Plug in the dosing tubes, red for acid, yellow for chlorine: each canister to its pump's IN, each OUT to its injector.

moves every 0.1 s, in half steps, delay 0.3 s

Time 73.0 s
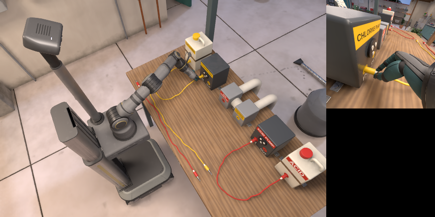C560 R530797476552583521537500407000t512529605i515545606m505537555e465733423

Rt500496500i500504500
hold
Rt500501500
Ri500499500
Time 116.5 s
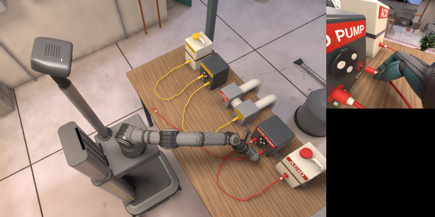C560 R597797344550583527547501412000t511528606i514545606m506537556e486733346

Rt503515495i503486494
Ri503485494m500500498
R504500508
hold
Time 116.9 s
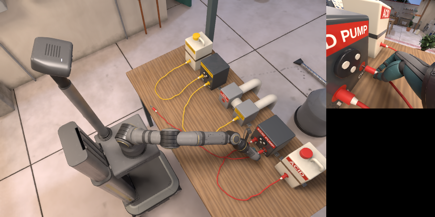C560 R598797345550583527547500412000t511529605i514545606m506537554e487734346

hold
hold
R507500518t500522492i497483492
R509500520t500526489i497479489
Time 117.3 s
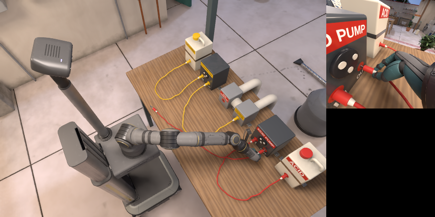C560 R597798344550583527547500412000t515528606i521542606m506537553e487733346

R513502523t501526489i499478488
R513502523i503476488
R515502527
R517504531
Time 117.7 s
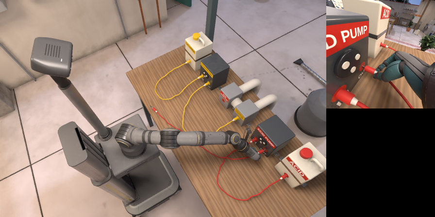C560 R598797345550583527547500412000t511529605i514544606m506537553e487734347

R520504533
R524504535
R526504535
R526506535
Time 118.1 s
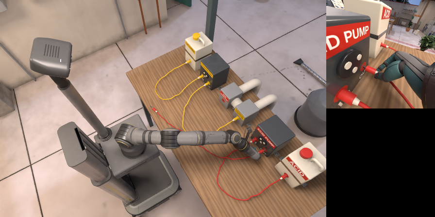C560 R598797346550583526546500411000t510530605i514545606m506537553e488735347

hold
R515504527
R511502519
R508502510
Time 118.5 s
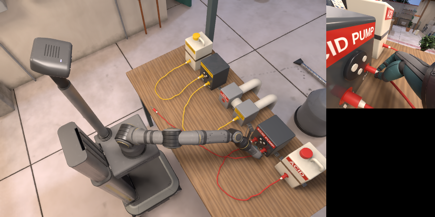C560 R600798347549583526546500411000t510532604i513547606m506537553e489737348

R504502502
R500502496
hold
R500500498
